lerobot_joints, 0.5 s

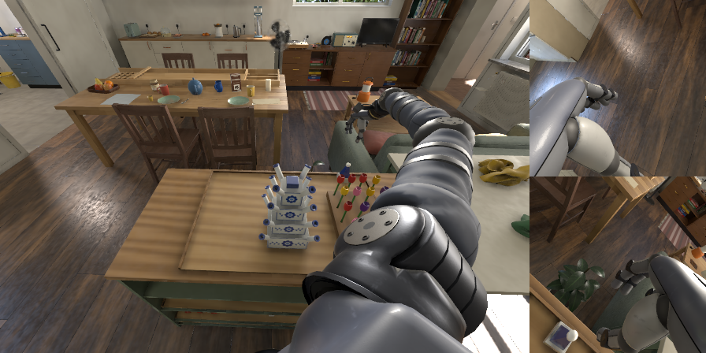R joints 36 89 -48 37 113 -47 -25, 358 -861 249, 0 -1 -100, 83 -56 1, 54, tips 15 12 125, 24 81 125, 6 81 126, -10 40 66, -21 39 59. L joints 81 58 -48 110 69 -98 41, 534 295 454, 0 0 -100, -100 0 0, 96, tips 15 12 123, 21 -106 124, 4 -106 125, -13 -107 122, -28 -104 102. Torso joints 830. Base. Head -46 43. Camera 107 -60 707, 51 -52 -68, -72 -70 0
{"right_j1.pos": 35.9, "right_j2.pos": 88.9, "right_j3.pos": -47.5, "right_j4.pos": 37.2, "right_j5.pos": 113.4, "right_j6.pos": -47.1, "right_j7.pos": -25.1, "right_grip.pos": 56, "right_thumb_x.pos": 15.5, "right_thumb_y.pos": 12.3, "right_thumb_z.pos": 124.6, "right_index_x.pos": 23.7, "right_index_y.pos": 81.0, "right_index_z.pos": 125.4, "right_middle_x.pos": 6.1, "right_middle_y.pos": 81.1, "right_middle_z.pos": 125.6, "right_ring_x.pos": -9.6, "right_ring_y.pos": 40.5, "right_ring_z.pos": 65.7, "right_little_x.pos": -21.5, "right_little_y.pos": 39.4, "right_little_z.pos": 59.2, "left_j1.pos": 80.6, "left_j2.pos": 58.4, "left_j3.pos": -47.5, "left_j4.pos": 109.6, "left_j5.pos": 69.1, "left_j6.pos": -97.8, "left_j7.pos": 41.0, "left_grip.pos": 100, "left_thumb_x.pos": 15.1, "left_thumb_y.pos": 12.0, "left_thumb_z.pos": 123.1, "left_index_x.pos": 21.1, "left_index_y.pos": -105.7, "left_index_z.pos": 124.2, "left_middle_x.pos": 4.0, "left_middle_y.pos": -106.2, "left_middle_z.pos": 125.3, "left_ring_x.pos": -12.5, "left_ring_y.pos": -106.9, "left_ring_z.pos": 121.5, "left_little_x.pos": -28.1, "left_little_y.pos": -104.4, "left_little_z.pos": 102.2, "t1.pos": 830.2, "forward.pos": 0.0, "left.pos": 0.0, "turn_left.pos": 0.0, "pan.pos": -45.8, "tilt.pos": 43.0}

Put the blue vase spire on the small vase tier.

{"right_j1.pos": 22.0, "right_j2.pos": 88.8, "right_j3.pos": -59.6, "right_j4.pos": 43.5, "right_j5.pos": 129.1, "right_j6.pos": -27.6, "right_j7.pos": -16.5, "right_grip.pos": 56, "right_thumb_x.pos": 15.4, "right_thumb_y.pos": 12.6, "right_thumb_z.pos": 124.6, "right_index_x.pos": 24.6, "right_index_y.pos": 81.0, "right_index_z.pos": 125.3, "right_middle_x.pos": 5.9, "right_middle_y.pos": 81.0, "right_middle_z.pos": 125.6, "right_ring_x.pos": -9.6, "right_ring_y.pos": 40.6, "right_ring_z.pos": 64.8, "right_little_x.pos": -21.3, "right_little_y.pos": 39.3, "right_little_z.pos": 58.6, "left_j1.pos": 80.5, "left_j2.pos": 58.5, "left_j3.pos": -47.5, "left_j4.pos": 109.6, "left_j5.pos": 69.1, "left_j6.pos": -97.8, "left_j7.pos": 41.0, "left_grip.pos": 100, "left_thumb_x.pos": 15.1, "left_thumb_y.pos": 12.0, "left_thumb_z.pos": 123.1, "left_index_x.pos": 21.1, "left_index_y.pos": -105.7, "left_index_z.pos": 124.2, "left_middle_x.pos": 4.0, "left_middle_y.pos": -106.2, "left_middle_z.pos": 125.3, "left_ring_x.pos": -12.5, "left_ring_y.pos": -106.9, "left_ring_z.pos": 121.5, "left_little_x.pos": -28.1, "left_little_y.pos": -104.4, "left_little_z.pos": 102.2, "t1.pos": 830.2, "forward.pos": 0.0, "left.pos": 0.0, "turn_left.pos": 0.0, "pan.pos": -45.7, "tilt.pos": 43.0}
